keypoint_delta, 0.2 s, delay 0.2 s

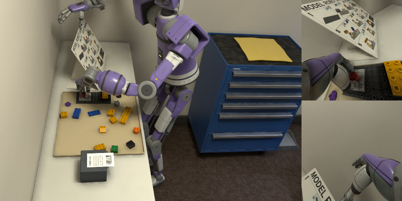R -357 785 1610, -35 92 -19, -82 -39 -42, 96, tips 15 -12 123, 21 106 124, 4 106 125, -13 107 122. L -253 1094 1394, 0 100 0, 62 0 -79, 23, tips 15 -28 124, 24 -67 125, 7 -65 125, -10 -43 56. Base. Camera 1990, 7 62 78, 99 -11 0

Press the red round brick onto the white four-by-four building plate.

R500499500500500501501500501t500500500r500500500 L500500498492501511510501488t504466486i498515495m499516493r500500500 B500500500
